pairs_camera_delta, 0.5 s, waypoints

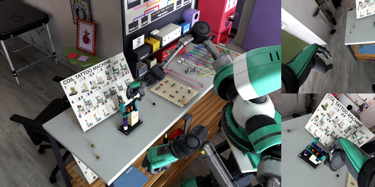R -33 32 1326, -7 82 57, -86 -34 38, 1, tips 18 34 107, 18 57 108, 7 44 68, -10 42 60, -22 40 54. L 58 255 863, 1 76 65, 99 6 -8, 21, tips 15 -29 124, 24 -65 125, 6 -65 126, -10 -40 66, -21 -40 59. Base. Camera 1950, 0 -76 -65

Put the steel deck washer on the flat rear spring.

R: position x=+0 y=+2 z=+3 rotation rx=-0.5 ry=+0.4 rz=+0.3 grip=-1 thumb thumb_x=+0 thumb_y=+3 thumb_z=-2 index index_x=+0 index_y=-3 index_z=-1 middle middle_x=+0 middle_y=+0 middle_z=+0 ring ring_x=+0 ring_y=+0 ring_z=+0 little little_x=+1 little_y=+1 little_z=-1 | L: position x=+0 y=+0 z=+0 grip=+1 thumb thumb_x=+0 thumb_y=+0 thumb_z=+0 middle middle_x=+0 middle_y=+0 middle_z=+0 ring ring_x=+0 ring_y=+0 ring_z=+0 little little_x=+0 little_y=+0 little_z=+0 | base forward=+0 left=+0 turn_left=+0.0
